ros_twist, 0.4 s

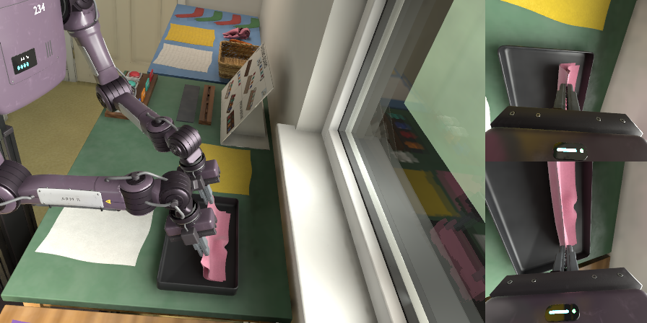R 602 -83 84, 37 10 -92, 89 25 39, 2. L 554 91 84, 37 10 -92, 89 25 39, 2. Base. Camera 737 -670 846, -11 78 -61, 95 26 16

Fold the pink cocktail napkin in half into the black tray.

right_twist: {linear: {x: -0.008, y: -0.002, z: -0.007}, angular: {x: 0.01, y: -0.04, z: 0.00}}
right_gripper: {position: 0.000}
left_twist: {linear: {x: -0.010, y: -0.004, z: -0.010}, angular: {x: 0.01, y: -0.04, z: 0.00}}
left_gripper: {position: 0.000}
cmd_vel: {linear: {x: 0.000, y: 0.000}, angular: {z: 0.000}}
